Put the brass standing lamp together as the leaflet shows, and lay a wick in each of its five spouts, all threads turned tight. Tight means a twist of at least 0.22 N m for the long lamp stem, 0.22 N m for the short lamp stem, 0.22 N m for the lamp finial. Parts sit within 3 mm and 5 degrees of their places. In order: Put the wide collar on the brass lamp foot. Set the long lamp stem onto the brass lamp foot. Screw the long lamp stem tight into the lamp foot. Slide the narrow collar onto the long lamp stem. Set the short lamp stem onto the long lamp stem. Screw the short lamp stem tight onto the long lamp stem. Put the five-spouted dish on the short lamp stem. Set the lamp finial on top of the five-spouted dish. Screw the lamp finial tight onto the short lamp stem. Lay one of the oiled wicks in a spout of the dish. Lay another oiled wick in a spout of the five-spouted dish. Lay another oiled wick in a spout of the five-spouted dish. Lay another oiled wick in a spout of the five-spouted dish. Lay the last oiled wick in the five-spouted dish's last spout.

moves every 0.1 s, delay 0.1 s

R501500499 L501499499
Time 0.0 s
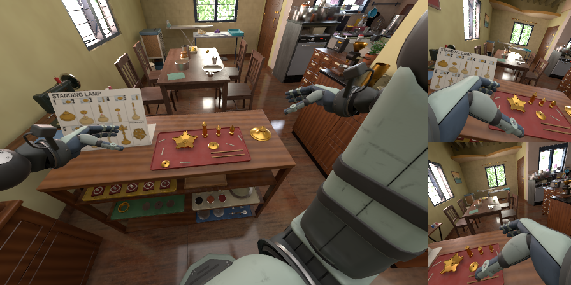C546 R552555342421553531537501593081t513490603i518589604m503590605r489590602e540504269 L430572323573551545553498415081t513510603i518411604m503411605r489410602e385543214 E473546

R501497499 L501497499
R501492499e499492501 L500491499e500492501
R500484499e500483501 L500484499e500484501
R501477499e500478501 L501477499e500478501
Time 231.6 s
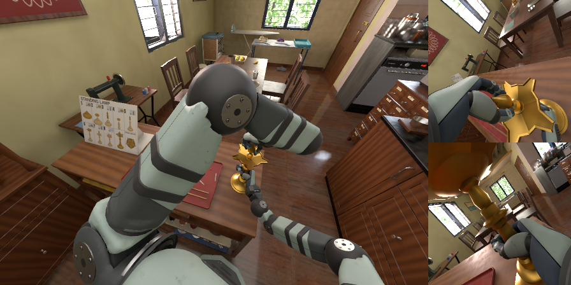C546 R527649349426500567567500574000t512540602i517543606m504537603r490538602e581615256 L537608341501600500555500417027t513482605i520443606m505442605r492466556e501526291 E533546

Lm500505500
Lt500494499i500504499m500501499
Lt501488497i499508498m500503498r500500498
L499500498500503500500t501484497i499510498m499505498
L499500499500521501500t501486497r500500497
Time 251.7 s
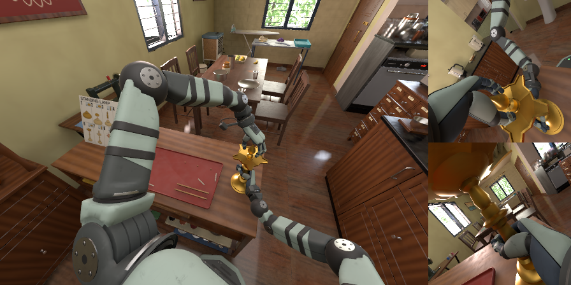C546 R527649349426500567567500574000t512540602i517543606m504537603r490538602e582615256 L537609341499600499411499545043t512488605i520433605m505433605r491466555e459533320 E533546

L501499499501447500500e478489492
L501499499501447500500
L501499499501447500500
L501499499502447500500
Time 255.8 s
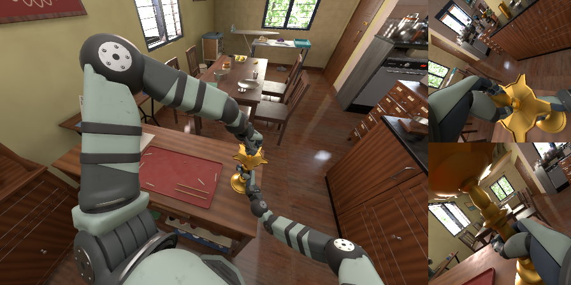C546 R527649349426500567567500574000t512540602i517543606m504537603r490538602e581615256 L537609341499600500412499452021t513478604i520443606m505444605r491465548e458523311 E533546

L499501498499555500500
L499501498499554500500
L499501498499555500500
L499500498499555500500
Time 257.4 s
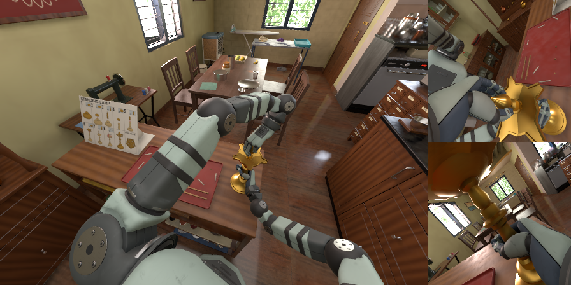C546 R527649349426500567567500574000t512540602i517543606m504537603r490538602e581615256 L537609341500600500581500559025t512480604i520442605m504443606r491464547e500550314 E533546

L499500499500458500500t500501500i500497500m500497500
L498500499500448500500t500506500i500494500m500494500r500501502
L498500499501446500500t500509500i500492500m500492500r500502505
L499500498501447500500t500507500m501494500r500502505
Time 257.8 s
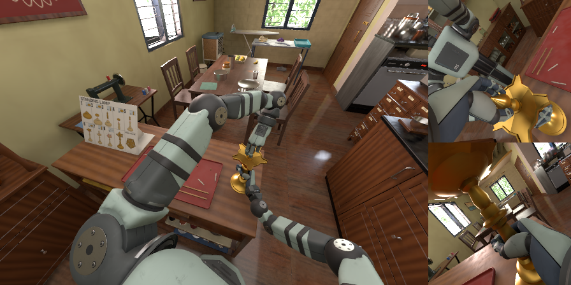C546 R527649349426500567567500574000t512540602i517543606m504537603r490538602e581615256 L537609341500600500544500590030t512482605i520439605m504440606r491464547e493549318 E533546

L499499498500448500500t500503500r500502505
L500499498500447499500r500501504
L500500499501446499500
L499500499501446500500e456482499
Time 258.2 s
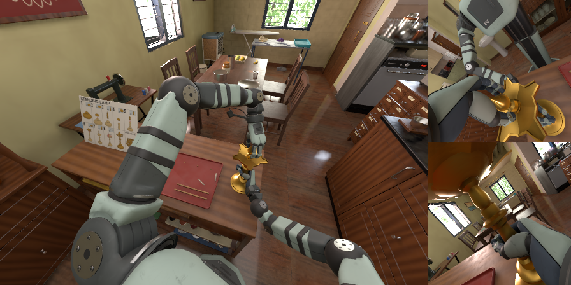C546 R527649349426500567567500574000t512540602i517543606m504537603r490538602e581615256 L537610341500600500459500591042t512488605i520433605m505434606r491467554e472538321 E533546

L499499498500447500500r500500501
L500499498501448499500
L501499499501447499500
L501499499501447500500
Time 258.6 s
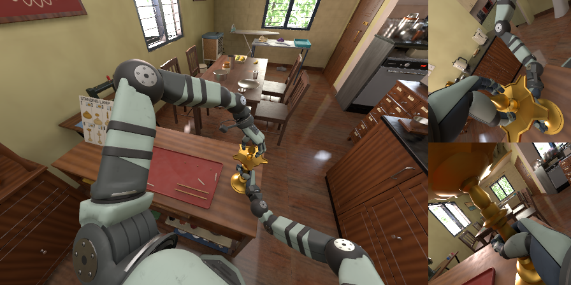C546 R527649349426500567567500574000t512540602i517543606m504537603r490538602e581615256 L537610341500600500407500536042t512488605i520433605m505434606r491467555e456531319 E533546

L501499499501447500500
L501499499501447500500e504485487
L501499499501447500500
L501499499501447500500
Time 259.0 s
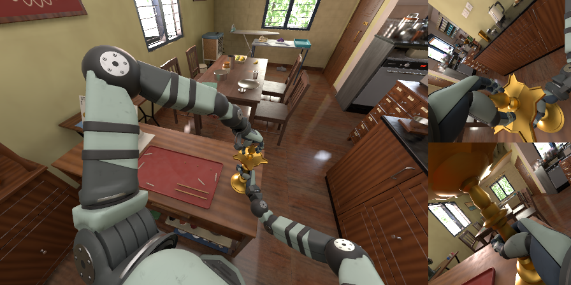C546 R527649349426500567567500574000t512540602i517543606m504537603r490538602e581615256 L537610341500600499408499460042t512488605i520433605m505434606r491467555e457524313 E533546

L501498499501447500500
L501498499501447500500
L501498499501447500500
L501499499501446500500
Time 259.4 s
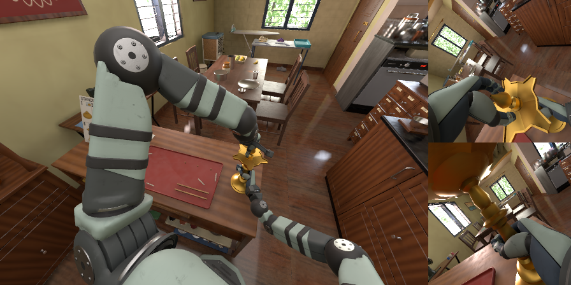C546 R527649349426500567567500574000t512540602i517543606m504537603r490538602e581615256 L537610341500600499463499407042t512488605i520433605m505434606r491467555e477519302 E533546

L501499499501446500500
L501499499501446500500
L500499498501450500500
L500500497501468500500
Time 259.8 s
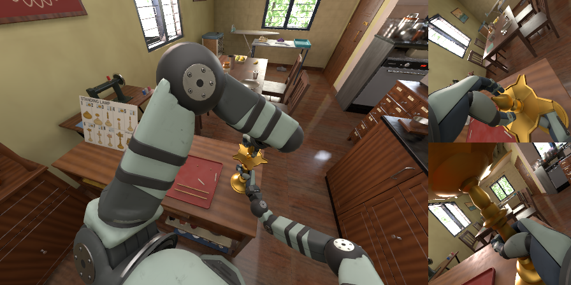C546 R527649349426500567567500574000t512540602i517543606m504537603r490538602e581615256 L537609341500600500539500408042t512488605i520433605m505434606r491467555e498526295 E533546

L500500498
L499499499500498500500
hold
hold
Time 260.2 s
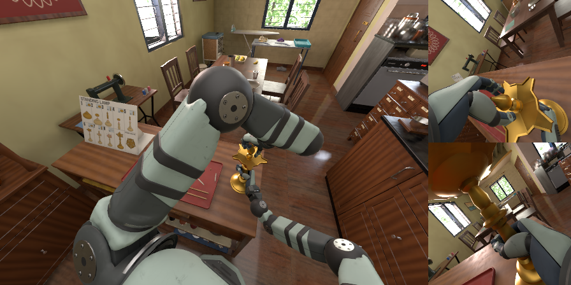C546 R527649349426500567567500574000t512540602i517543606m504537603r490538602e581615256 L537610341500600500556500417042t512488605i520433605m505434606r491467555e501528294 E533546

Lt501498500i499502500m500502500
L499500499t501495500i499505500m500506500
hold
Lt500495500i500505500m500506500
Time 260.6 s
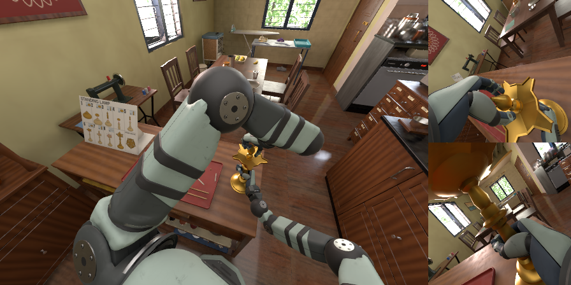C546 R527649349426500567567500574000t512540602i517543606m504537603r490538602e581615256 L537610341500600500556500417039t513487605i520435605m505436606r491467555e501528294 E533546

Lt500495500i500505500m500506500
Lt500495500i500505500m500506500
Lt500495500i500505500m500506500
Lt500500499i500505500m500506500
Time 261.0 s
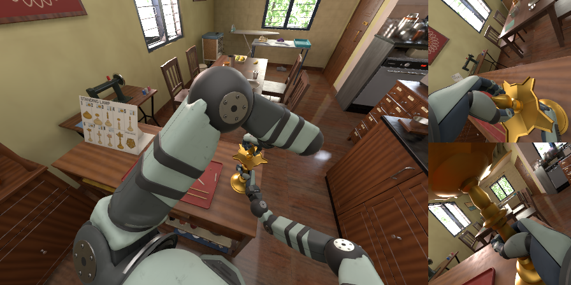C546 R527649349426500567567500574000t512540602i517543606m504537603r490538602e581615256 L537610341500600500556500417026t513481605i520442605m505444606r491467555e501528294 E533546

Li500503500m500501499
Lt500491498i500503499m500504498
Lt501483497i499504499m500506497r500500498
Lt502479495i499507498m500509497
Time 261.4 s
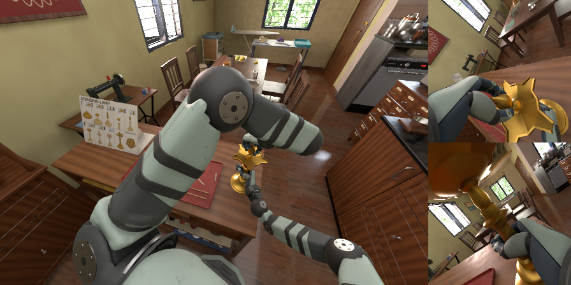C546 R527649349426500567567500574000t512540602i517543606m504537603r490538602e581615256 L537610341500600500556500417023t513480604i520444605m505446606r491467555e501528294 E533546

L500499499500504500500m499509496r500500497
L499499500500522500500t501482495i499509497m499510496e481490508
L499499500500541500500r500500498
L498499500499551500500r500500498
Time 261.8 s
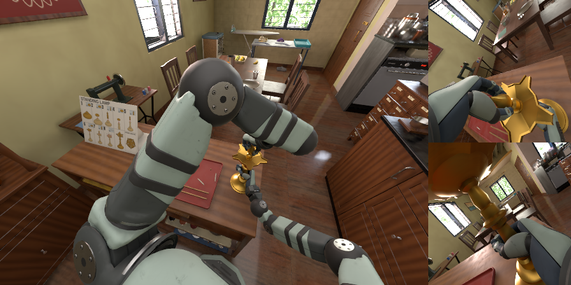C546 R527649349426500567567500574000t512540602i517543606m504537603r490538602e581615256 L537610341500600500537500407022t513479604i520444605m505446605r491467552e497526296 E533546

L498500499499553500500
L499500499499553500500i499508498r500500498
L499500498499553500500
L499501498499553500500r500499498
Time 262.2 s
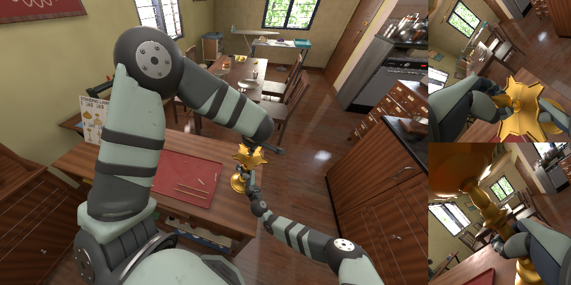C546 R527649349426500567567500574000t512540602i517543606m504537603r490538602e581615256 L537609341500600499453499412021t514479604i520444605m505446605r491467550e471519304 E533546

L499501498499554500500
L499501497499554500500e459522527
L499501497499554500500t499483495i499510497r500499499
L499501497499554500500
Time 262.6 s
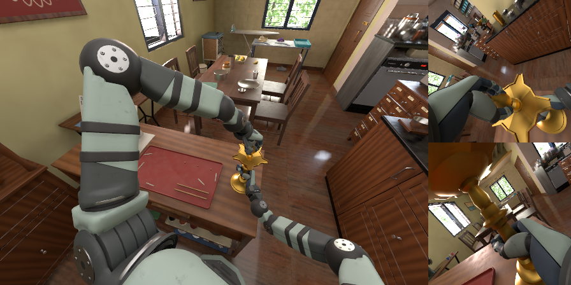C546 R527649349426500567567500574000t512540602i517543606m504537603r490538602e581615256 L537609341500600500408500461021t513478604i520444605m505446606r491466548e457524312 E533546

L499501497499555501500
L499500497499555501500
L499500498499554501500t502484495r500499499
L499500498499554500500
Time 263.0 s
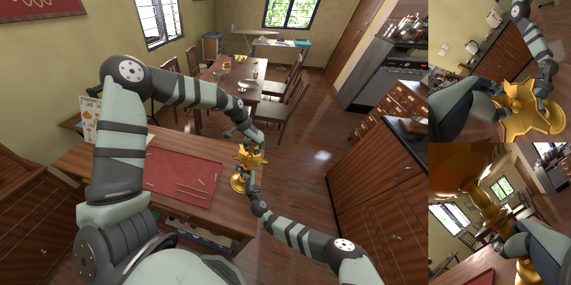C546 R527649349426500567567500574000t512540602i517543606m504537603r490538602e581615256 L537609341500600500407500537021t512478604i520444605m505445606r491465548e457531318 E533546

L498500498500554500500
L498499498500554501500
L498499498500553501500
L499499498500553501500
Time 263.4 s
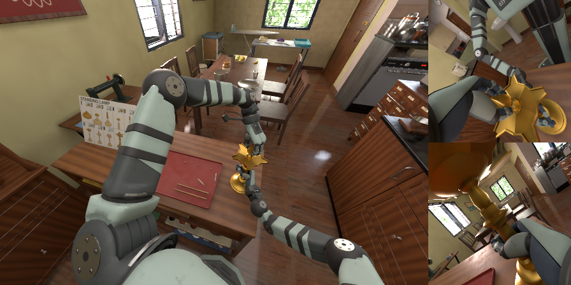C546 R527649349426500567567500574000t512540602i517543606m504537603r490538602e581615256 L537609341500600500461500592021t512479604i520444605m505445606r491464547e472538321 E533546

L499499498500553501500
L498498498500554501500
L498498499500553501500t502487497i499507498m500507497e538518487
L499498499500553501500t500495499i500502499m500503499
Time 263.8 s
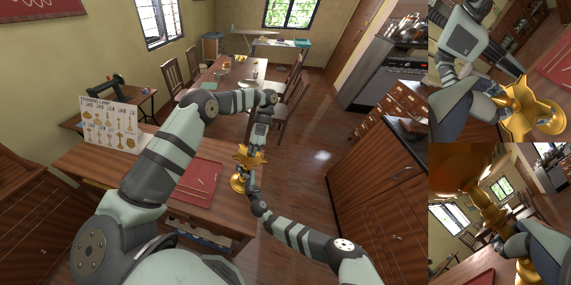C546 R527649349426500567567500574000t512540602i517543606m504537603r490538602e581615256 L537610341500600500538500593021t512479604i520444605m505446606r491464547e490547319 E533546

L499498498500549500500t500501500i500499500m500499500
L498498499500531500500
L498498499500508500500t500501500m500499500
L499499499500480500500i500499500
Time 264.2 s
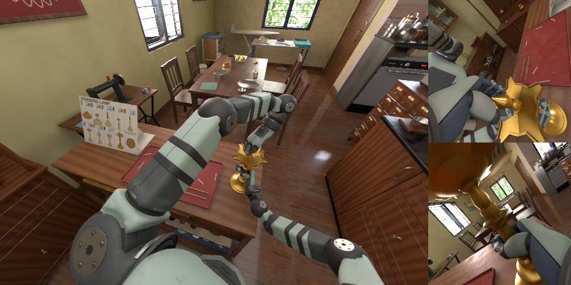C546 R527649349426500567567500574000t512540602i517543606m504537603r490538602e581615256 L537609341500600500581500558026t512481604i520442605m504443606r491464547e500550314 E533546

L499500498501458500500t500502500i500497500m500498500
L499500499501448500500t500506500i500493500m500492499r500501502
L498500499500447500500t500508500i500492500m500490499r500501504
L499500498500447500500t500505500m501492499r500501505
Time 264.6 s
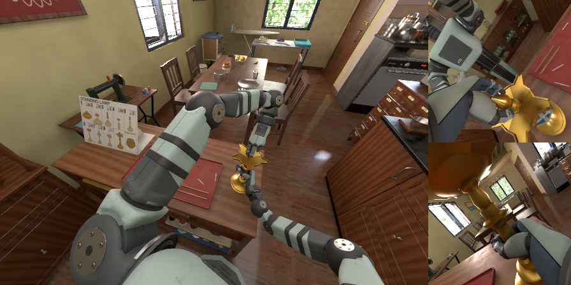C546 R527649349426500567567500574000t512540602i517543606m504537603r490538602e581615256 L537609341500600500535500594034t512485605i521438605m504438606r491464548e494548318 E533546

L499499498500447499500i499497500m501497500r500501505
L499499498501447499500r500501504
L499500498501447500500r500501503
L500500498500447500500
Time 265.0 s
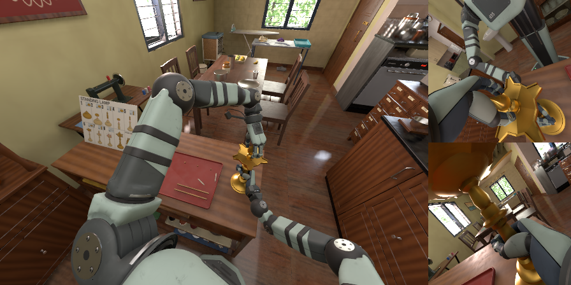C546 R527649349426500567567500574000t512540602i517543606m504537603r490538602e581615256 L537610341499600500450499587042t512488604i520433605m505433605r491466554e472538321 E533546

L501499499500447499500
L500499499501447499500r500500501e462488496
L500499499501447500500
L500499498501447500500
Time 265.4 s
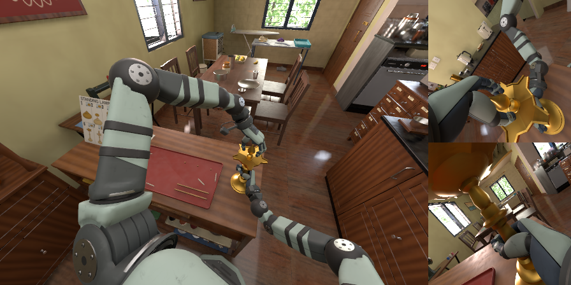C546 R527649349426500567567500574000t512540602i517543606m504537603r490538602e581615256 L537610341500600499407500536042t512488604i520433605m505433605r491466555e459533320 E533546

L501499499501447500500
L501499499501447500500
L501499499501447500500
L501498499501447500500e533483481
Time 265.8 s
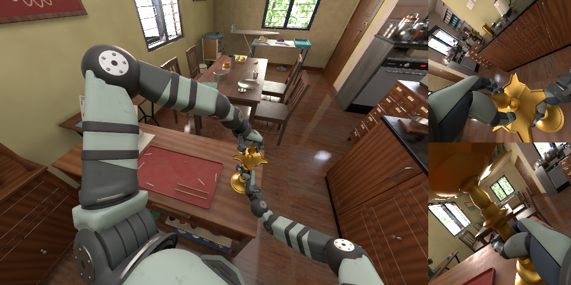C546 R527649349426500567567500574000t512540602i517543606m504537603r490538602e581615256 L537610341499600499413499451042t512488604i520433605m505433605r491466556e457524313 E533546

L501498499501447500500
L501498499501447500500
L501499499502447500500
L501499499501446500500
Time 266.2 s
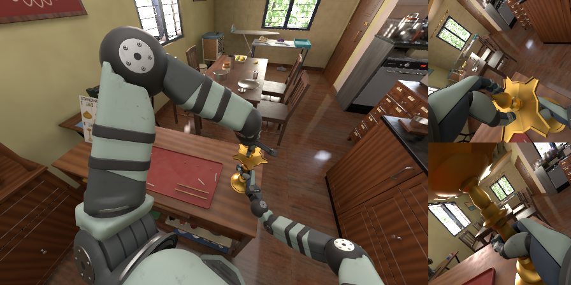C546 R527649349426500567567500574000t512540602i517543606m504537603r490538602e581615256 L537609341500600499462499407042t512488604i520433605m505433605r491466556e471520305 E533546

L501499499501446500500
L501499499501446500500
L501500498501450500500
L501500497500468499500
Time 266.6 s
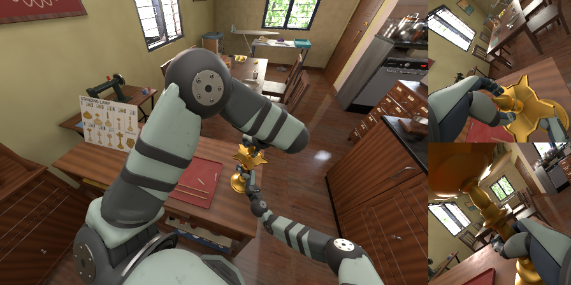C546 R527649349426500567567500574000t512540602i517543606m504537603r490538602e581615256 L537609341500600500539500408042t512488604i520433605m505433605r491466556e493524297 E533546

L500499498500488500500
L498499499
hold
hold
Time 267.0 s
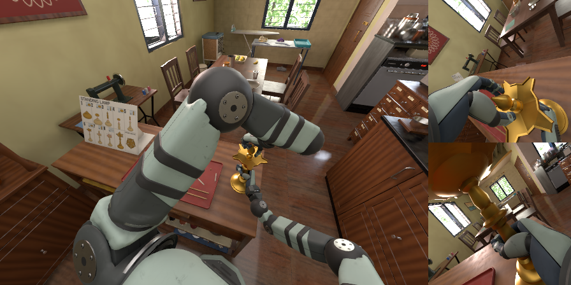C546 R527649349426500567567500574000t512540602i517543606m504537603r490538602e581615256 L537609341500600500556500417042t512488604i520433605m505433605r491466556e501528295 E533546

hold
Lt500496500i500503500m500504500
Lt500495500i500505500m500505500
Lt500495500m500505500
Lt500495500i500505500m500505500
